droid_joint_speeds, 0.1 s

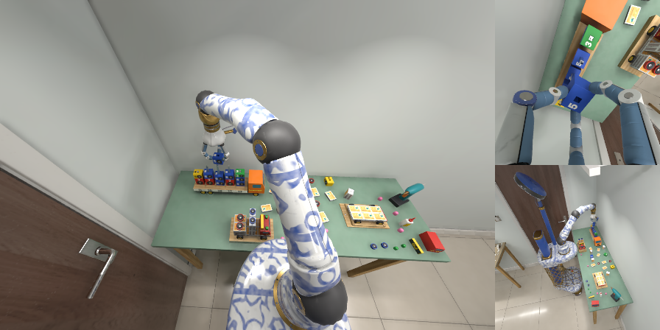R joints -25 40 17 66 -11 75 -134, 524 318 276, 0 0 -100, -100 8 0, 40, tips 0 -24 144, 28 12 145, -27 12 145. Torso joints 578. Base. Camera 19 156 799, 66 4 -75, 6 -100 0

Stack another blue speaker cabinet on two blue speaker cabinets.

[0.01, 0.11, 0.03, -0.08, -0.01, -0.03, -0.12, 0.82, 0.000, 0.000, 0.000, 0.000, 0.000, 0.000, 0.000, 0.000, 0.000, 0.000, 0.000, 0.000, 0.00]
